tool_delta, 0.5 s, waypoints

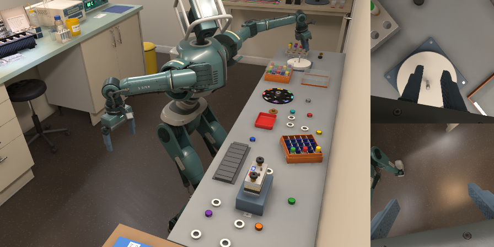R -271 723 1012, 0 100 0, -57 0 -82, 110. L 703 800 2004, 31 95 8, 24 0 -97, 29. Base. Camera 915, -3 55 84, 100 5 0

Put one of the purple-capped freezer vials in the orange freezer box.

R500500500 L501501500500500500500 B490574539
